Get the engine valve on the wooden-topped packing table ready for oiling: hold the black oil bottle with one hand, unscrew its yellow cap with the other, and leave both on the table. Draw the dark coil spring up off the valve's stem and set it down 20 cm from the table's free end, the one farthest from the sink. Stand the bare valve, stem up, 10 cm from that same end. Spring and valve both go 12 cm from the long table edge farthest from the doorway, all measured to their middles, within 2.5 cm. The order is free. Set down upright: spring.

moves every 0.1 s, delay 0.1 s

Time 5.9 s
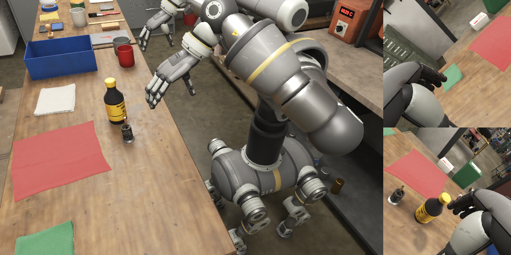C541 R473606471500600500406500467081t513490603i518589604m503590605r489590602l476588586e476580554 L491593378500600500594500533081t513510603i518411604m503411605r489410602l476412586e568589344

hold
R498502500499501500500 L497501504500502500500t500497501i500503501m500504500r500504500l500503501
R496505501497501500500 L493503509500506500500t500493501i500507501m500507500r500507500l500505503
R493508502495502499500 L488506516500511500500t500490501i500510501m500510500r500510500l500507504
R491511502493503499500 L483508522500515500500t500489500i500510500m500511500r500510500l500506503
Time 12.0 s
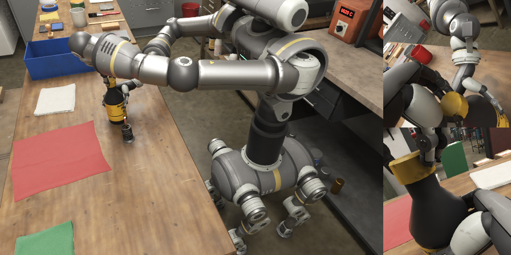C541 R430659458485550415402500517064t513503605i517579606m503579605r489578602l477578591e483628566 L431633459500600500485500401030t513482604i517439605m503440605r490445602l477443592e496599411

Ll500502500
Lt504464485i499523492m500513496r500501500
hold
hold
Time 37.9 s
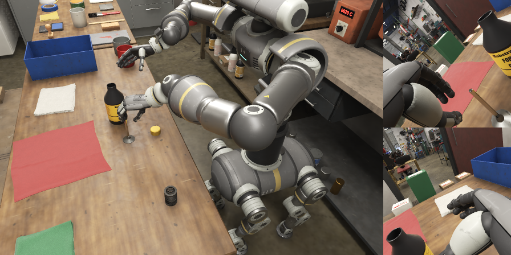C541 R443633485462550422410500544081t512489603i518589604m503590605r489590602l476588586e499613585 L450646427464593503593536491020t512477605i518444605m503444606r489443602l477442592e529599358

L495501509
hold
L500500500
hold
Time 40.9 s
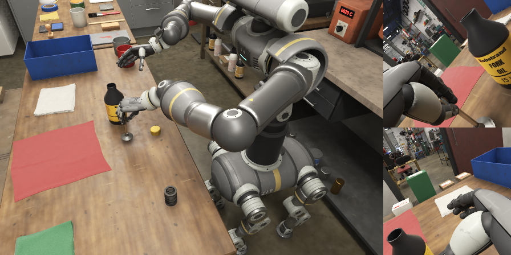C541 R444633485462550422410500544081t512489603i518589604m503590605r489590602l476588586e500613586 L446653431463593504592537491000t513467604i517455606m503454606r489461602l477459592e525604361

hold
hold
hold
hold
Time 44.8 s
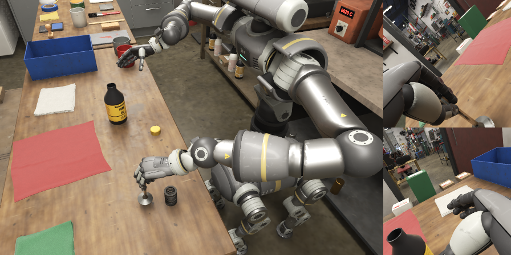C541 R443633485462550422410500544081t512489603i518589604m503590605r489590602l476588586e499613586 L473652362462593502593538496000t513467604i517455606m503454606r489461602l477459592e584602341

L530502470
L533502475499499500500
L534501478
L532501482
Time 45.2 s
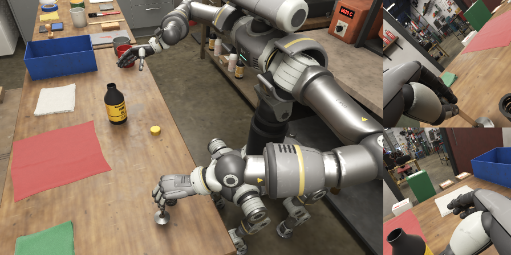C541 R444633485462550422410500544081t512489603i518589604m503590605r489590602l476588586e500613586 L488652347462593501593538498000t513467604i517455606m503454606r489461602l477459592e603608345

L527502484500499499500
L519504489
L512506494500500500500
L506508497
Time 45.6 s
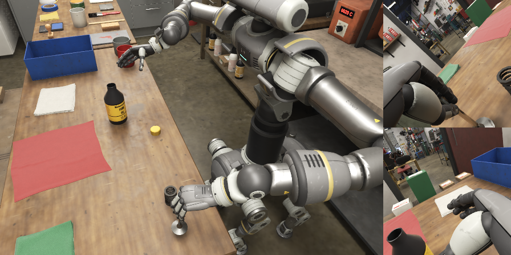C541 R444633485462550422410500544081t512489603i518589604m503590605r489590602l476588586e500613586 L497653342463593500593537499000t513467604i517455606m503454606r489461602l477459592e611611348

L502508499
L500505500
hold
hold
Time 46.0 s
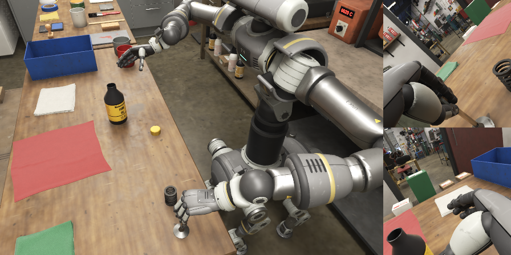C541 R444633485462550422410500544081t512489603i518589604m503590605r489590602l476588586e499613585 L498656342463593500593537499000t513467604i517455606m503454606r489461602l477459592e612611348

L500501500
Lt500499500i500499500m500499500r500495501l499496500
L500500500t500508500i500491500m500492500r499486501l498489501
Lt500514500i500485500m500490499r500482501l500480500
Lt500514500m500486500r500484499
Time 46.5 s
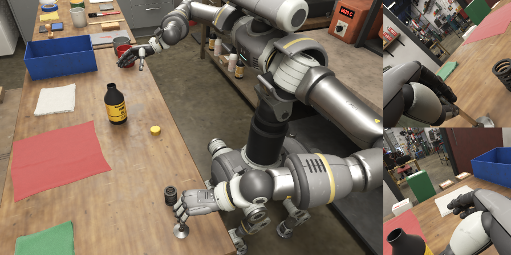C541 R443633485462550422410500544081t512489603i518589604m503590605r489590602l476588586e499613585 L498656342463593500593537499008t513470604i517450606m503450606r489452603l476452593e612611348

Lm500491500l501491499
Ll501496499
Lm500499500
hold
hold
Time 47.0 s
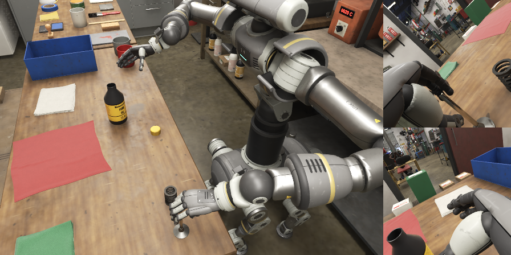C541 R443633485462550422410500544081t512489603i518589604m503590605r489590602l476588586e499613586 L498656342463593500593537499031t513482604i517439606m503439605r489440602l477437592e612611348

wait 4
L500499500
L500492500
L500482500
L500475500
L501471500t500501501i500499500m500499500r500498500l499498500
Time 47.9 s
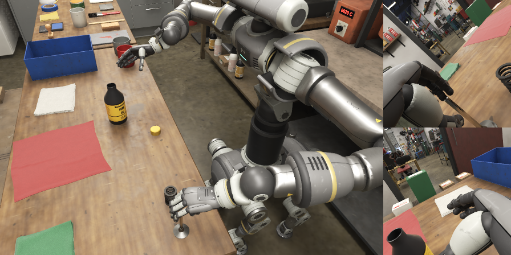C541 R443633485462550422410500544081t512489603i518589604m503590605r489590602l476588586e499613586 L498651342462593501593538499031t513482604i517439606m503439605r489440602l477437592e613611349

L505468499t500505501i500495500m500496500r500494500l499495500
L510465498t500508500i500492500m500492500r500491500l500492500
L512463498t500510500i500490500m500490500r500490500l500490500e509505504
L513464498t500511500i500489500m500489500r501489500l501492500e506506504
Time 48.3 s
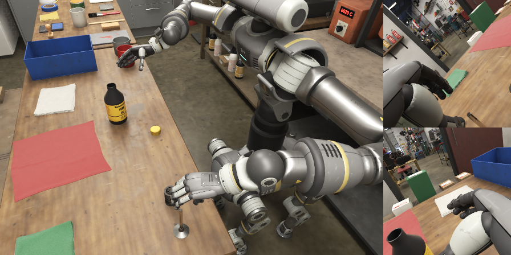C541 R443633485462550422410500544081t512489603i518589604m503590605r489590602l476588586e500613586 L501636341462593500593538499042t512488605i518433606m503433605r489432602l477431592e616612350

L510472498t500509500i500491500m500491500r501491500l500494499
L507482498l500497499
L504490499r500498500l500497499
hold
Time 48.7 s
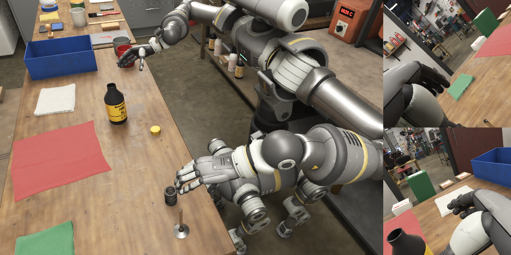C541 R443633485462550422410500544081t512489603i518589604m503590605r489590602l476588586e500613585 L505626340463593500593537499062t512498605i518423606m503423606r490422602l477424591e617613351

hold
hold
hold
hold
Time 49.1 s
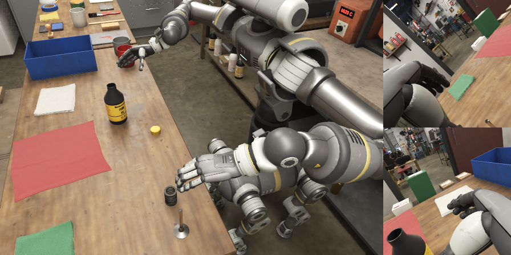C541 R443633485462550422410500544081t512489603i518589604m503590605r489590602l476588586e500613585 L505625340462593500593538499063t512499605i518423606m503423605r490422602l477421590e617613351

hold
hold
hold
hold
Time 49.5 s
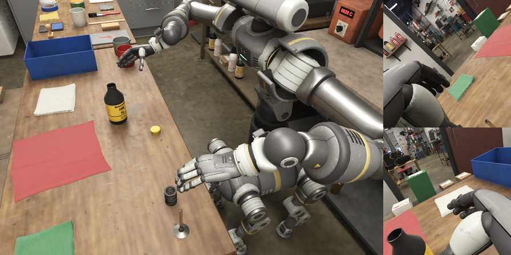C541 R444633485462550422410500544081t512489603i518589604m503590605r489590602l476588586e500613585 L505625340463593501593537499063t512499605i518423606m503423605r490422602l477421590e617613351

hold
hold
hold
hold
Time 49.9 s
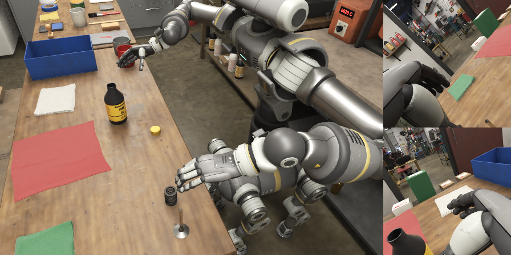C541 R444633485462550422410500544081t512489603i518589604m503590605r489590602l476588586e500613585 L505625340463593501593537499063t512499605i518423606m503423605r490422602l477421590e617613351

done
